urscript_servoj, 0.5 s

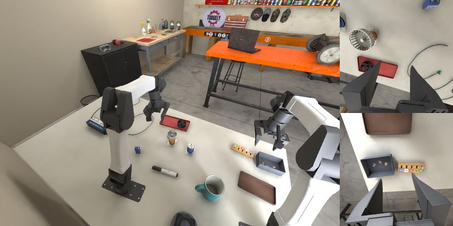R joints 0 26 71 83 89 3, 399 -297 127, -1 1 -100, 5 100 1, 75. L joints 4 18 80 76 88 5, 390 268 130, 8 -4 -100, -1 100 -4, 75. Camera -80 26 653, 71 23 -66, 31 -95 0
servoj([-0.0045, 0.4519, 1.2463, 1.4565, 1.5574, 0.0440]) # right
rq_move(0) # right
servoj([0.0698, 0.3207, 1.4036, 1.3321, 1.5404, 0.0852]) # left
rq_move(0) # left

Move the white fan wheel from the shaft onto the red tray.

servoj([0.3538, 0.1361, 1.6543, 1.1156, 1.6192, 0.3526]) # left
